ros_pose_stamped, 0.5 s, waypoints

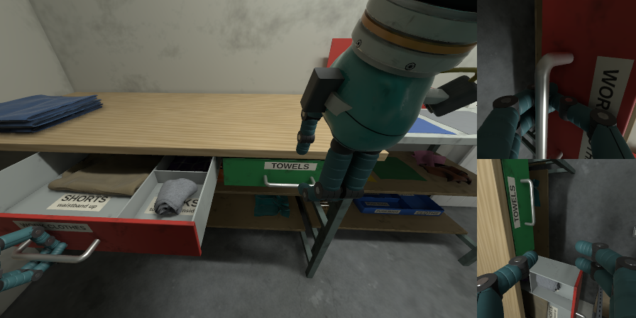R 388 -97 921, 42 3 -91, -91 -2 -42, 46, tips 0 -32 145, 12 31 146, -12 31 146. L 394 380 719, 78 -4 -62, 62 -3 78, 0, tips 0 -2 141, 12 -6 145, -12 -7 146. Base. Head 0 33. Camera 196 0 1055, 84 0 -54, 0 -100 0
right_pose: {position: {x: 0.3877, y: -0.0971, z: 0.9205}, orientation: {x: -0.701, y: 0.679, z: -0.144, w: 0.163}}
right_gripper: {position: 0.0458}
right_thumb: {thumb_x: 0.0000, thumb_y: -0.0318, thumb_z: 0.1454}
right_index: {index_x: 0.0115, index_y: 0.0309, index_z: 0.1464}
right_middle: {middle_x: -0.0115, middle_y: 0.0311, middle_z: 0.1462}
left_pose: {position: {x: 0.3944, y: 0.3800, z: 0.7186}, orientation: {x: 0.651, y: 0.623, z: 0.299, w: 0.314}}
left_gripper: {position: 0.0000}
left_thumb: {thumb_x: 0.0000, thumb_y: -0.0016, thumb_z: 0.1411}
left_index: {index_x: 0.0115, index_y: -0.0064, index_z: 0.1455}
left_middle: {middle_x: -0.0115, middle_y: -0.0066, middle_z: 0.1456}
base: {forward: 0.0000, left: 0.0000, turn_left: 0.000}
head: {pan: 0.000, tilt: 0.576}

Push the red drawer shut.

right_pose: {position: {x: 0.3891, y: -0.0968, z: 0.9198}, orientation: {x: -0.701, y: 0.679, z: -0.144, w: 0.162}}
right_thumb: {thumb_x: 0.0000, thumb_y: -0.0333, thumb_z: 0.1456}
right_index: {index_x: 0.0115, index_y: 0.0306, index_z: 0.1463}
right_middle: {middle_x: -0.0115, middle_y: 0.0316, middle_z: 0.1461}
left_pose: {position: {x: 0.4626, y: 0.3808, z: 0.7207}, orientation: {x: 0.651, y: 0.620, z: 0.302, w: 0.317}}
left_thumb: {thumb_x: 0.0000, thumb_y: 0.0015, thumb_z: 0.1427}
left_index: {index_x: 0.0115, index_y: -0.0034, index_z: 0.1454}
left_middle: {middle_x: -0.0115, middle_y: -0.0029, middle_z: 0.1446}
base: {forward: 0.0002, left: 0.0003, turn_left: 0.000}
